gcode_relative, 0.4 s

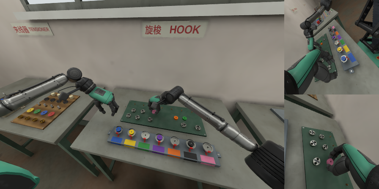R 548 45 60, 0 0 -100, 67 74 0, 18, tips 15 30 124, 23 63 125, 6 64 125, -10 40 61, -21 40 55. L 417 266 145, 1 0 -100, -9 100 0, 33, tips 15 -23 124, 24 -71 126, 6 -70 126, -10 -40 66, -22 -39 59. Base. Camera 126 20 525, 76 18 -62, 21 -98 -2

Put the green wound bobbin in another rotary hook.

T1 G91 G1 X-39.7 Y-63.6 Z9.1 A0.2 B0.2 C13.2 S3.0
T1 M100 (ring) -0.4 0.4 -3.1
T1 M100 (little) -0.2 0.2 -1.2
T2 G91 G1 X35.0 Y-98.6 Z-21.1 A0.1 B0.2 C2.9 S32.7
